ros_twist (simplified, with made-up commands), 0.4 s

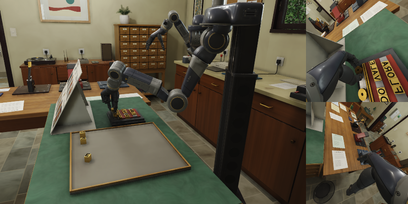R 340 -401 312, 0 0 -100, 97 -26 0, 96, tips 15 -12 123, 21 106 124, 4 106 125, -13 107 122, -28 104 102. L 535 103 49, -4 5 -100, -57 82 7, 24, tips 15 -27 124, 24 -66 126, 5 -66 126, -10 -42 56, -22 -42 51. Base. Camera 297 1156 446, 3 -95 -32, -100 -4 2

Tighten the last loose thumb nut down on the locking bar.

right_twist: {linear: {x: 0.000, y: 0.000, z: 0.000}, angular: {x: 0.00, y: 0.00, z: 0.00}}
right_gripper: {position: 0.096}
right_thumb: {thumb_x: 0.000, thumb_y: 0.000, thumb_z: 0.000}
right_index: {index_x: 0.000, index_y: 0.000, index_z: 0.000}
right_middle: {middle_x: 0.000, middle_y: 0.000, middle_z: 0.000}
right_ring: {ring_x: 0.000, ring_y: 0.000, ring_z: 0.000}
right_little: {little_x: 0.000, little_y: 0.000, little_z: 0.000}
left_twist: {linear: {x: -0.001, y: -0.002, z: 0.002}, angular: {x: 0.00, y: -0.01, z: 1.60}}
left_gripper: {position: 0.035}
left_thumb: {thumb_x: 0.000, thumb_y: 0.008, thumb_z: 0.000}
left_index: {index_x: 0.000, index_y: -0.015, index_z: 0.000}
left_middle: {middle_x: 0.003, middle_y: -0.013, middle_z: -0.002}
left_ring: {ring_x: 0.000, ring_y: 0.002, ring_z: 0.019}
left_little: {little_x: 0.002, little_y: 0.006, little_z: 0.017}
cmd_vel: {linear: {x: 0.000, y: 0.000}, angular: {z: 0.000}}
